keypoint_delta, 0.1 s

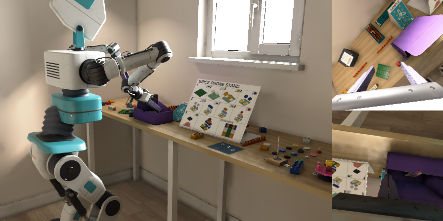R -42 387 1804, 62 59 51, -63 -1 78, 2. L -231 282 2014, 34 90 27, 7 26 -96, 96. Base. Camera 480, 0 21 98, 100 -1 0

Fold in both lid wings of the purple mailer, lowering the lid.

R500500500503500497497500504 L523484503470518477527483525 B500500500
